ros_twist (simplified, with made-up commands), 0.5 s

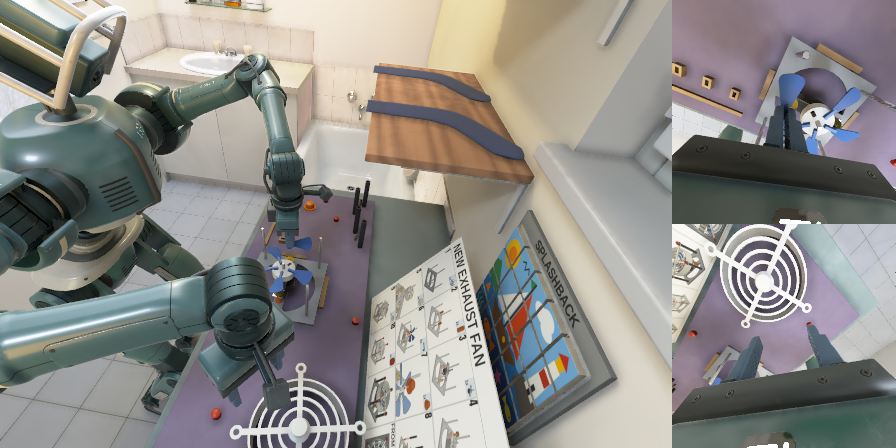R 510 -344 182, -1 0 -100, -58 -82 0, 63. L 469 5 120, 1 4 -100, 22 -98 -4, 4. Base. Camera 622 -532 675, -6 75 -66, 99 15 7

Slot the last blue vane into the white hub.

right_twist: {linear: {x: 0.000, y: 0.000, z: 0.000}, angular: {x: 0.00, y: 0.00, z: 0.00}}
right_gripper: {position: 0.063}
left_twist: {linear: {x: 0.019, y: -0.076, z: 0.011}, angular: {x: 0.01, y: -0.01, z: 1.24}}
left_gripper: {position: 0.000}
cmd_vel: {linear: {x: 0.000, y: 0.000}, angular: {z: 0.000}}
